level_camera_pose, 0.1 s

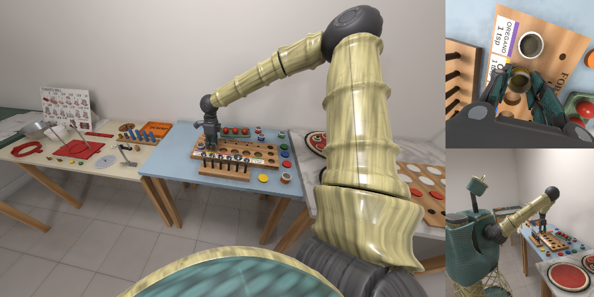R -60 523 633, 0 100 0, 18 0 98, 39. Base. Head -24 41. Camera 591, 0 66 75, 100 0 0
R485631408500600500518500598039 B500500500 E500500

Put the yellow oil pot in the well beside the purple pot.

R485633408500600501518500598035
